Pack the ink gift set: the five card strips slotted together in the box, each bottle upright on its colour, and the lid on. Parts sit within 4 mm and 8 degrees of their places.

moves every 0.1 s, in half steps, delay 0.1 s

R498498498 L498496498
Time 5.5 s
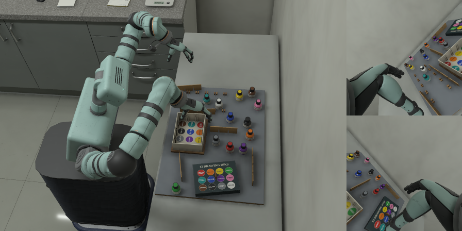C551 R492787476500600500599500489081t513490603i518589604m503590605e431762416 L477803570500600500401500511081t513510603i518411604m503410605e427795633

B503504498
B511515495
B520527491
L508506512 B525533488
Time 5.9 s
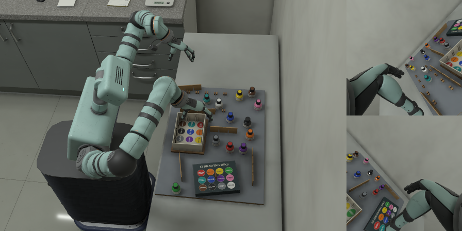C551 R493787477500600501599500488081t513490603i518589604m503590605e433762418 L480802571500600500401500512081t513510603i518411604m503410605e431795635

R508500514 B525533488
B520527491
B510514495
hold
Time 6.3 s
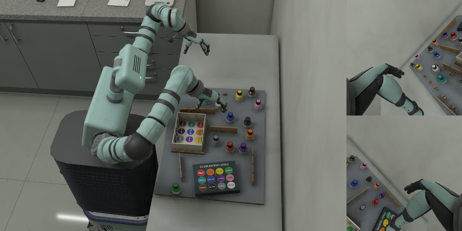C551 R507788488499600499599501485081t513490603i518589604m503590605e441762429 L496804583499600499401499515081t513510603i518411604m503410605e446795645

hold
hold
R506502506
hold
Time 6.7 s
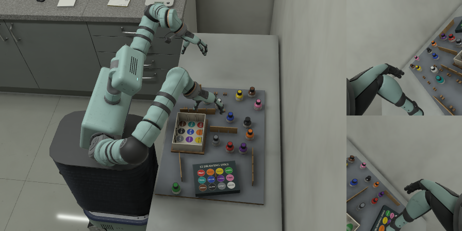C551 R504787485500600500599500485081t513490603i518589604m503590605e441762429 L493803580500600500401500515081t513510603i518411604m503410605e447795645

hold
hold
hold
hold
